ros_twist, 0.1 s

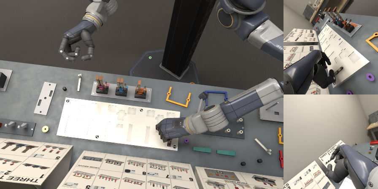R 524 -79 331, 68 69 -26, 74 -61 29, 8, tips 18 31 107, 18 63 108, 7 44 74, -10 40 66, -22 39 60. L 470 256 56, 19 9 -98, -45 89 -1, 7, tips 17 -31 106, 18 -63 108, 7 -44 75, -10 -40 66, -21 -39 60. Base. Camera 705 274 1006, -30 -19 -93, -60 80 2

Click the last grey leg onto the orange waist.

right_twist: {linear: {x: 0.000, y: 0.000, z: 0.000}, angular: {x: 0.00, y: 0.00, z: 0.00}}
right_gripper: {position: 0.008}
right_thumb: {thumb_x: 0.000, thumb_y: 0.000, thumb_z: 0.000}
right_index: {index_x: 0.000, index_y: 0.000, index_z: 0.000}
right_middle: {middle_x: 0.000, middle_y: 0.000, middle_z: 0.000}
right_ring: {ring_x: 0.000, ring_y: 0.000, ring_z: 0.000}
right_little: {little_x: 0.000, little_y: 0.000, little_z: 0.000}
left_twist: {linear: {x: -0.016, y: 0.028, z: -0.019}, angular: {x: -0.03, y: 0.04, z: 0.15}}
left_gripper: {position: 0.008}
left_thumb: {thumb_x: 0.000, thumb_y: 0.000, thumb_z: 0.000}
left_index: {index_x: 0.000, index_y: 0.000, index_z: 0.000}
left_middle: {middle_x: 0.000, middle_y: 0.000, middle_z: 0.000}
left_ring: {ring_x: 0.000, ring_y: 0.000, ring_z: 0.000}
left_little: {little_x: 0.000, little_y: 0.000, little_z: 0.000}
cmd_vel: {linear: {x: 0.000, y: 0.000}, angular: {z: 0.00}}
